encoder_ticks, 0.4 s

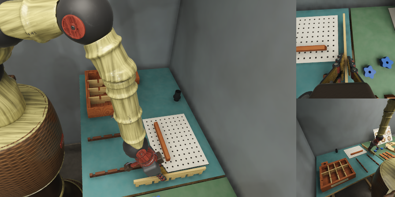R joints 22 41 25 102 -44 -17 18, 613 -172 911, 44 4 -90, 10 -100 0, 8. Torso joints 407. Base. Camera 432 -581 1743, 15 72 -68, 99 -14 8
2297,2514,2334,3214,1547,1854,2249,8,407,0,0,2048

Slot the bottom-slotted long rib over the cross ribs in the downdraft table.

2290,2454,2258,3305,1441,1884,2366,0,407,0,0,2048
